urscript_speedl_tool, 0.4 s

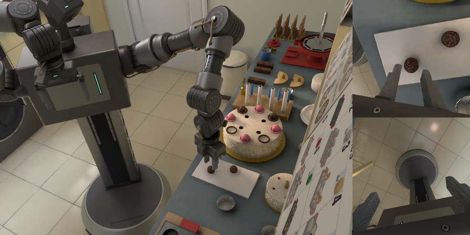R -399 557 749, 0 100 0, -98 0 -22, 110. L 34 861 712, 0 100 0, 60 0 -80, 33. Base. Camera 1758, -7 66 75, 99 10 0

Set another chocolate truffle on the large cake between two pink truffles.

speedl(in_tool([0.000, 0.000, 0.000, 0.00, 0.00, 0.00]), a=5) # right
rq_move(0) # right
speedl(in_tool([0.001, 0.001, 0.017, 0.00, 0.00, 0.00]), a=5) # left
rq_move(178) # left
set_base([0.000, 0.000, 0.000])
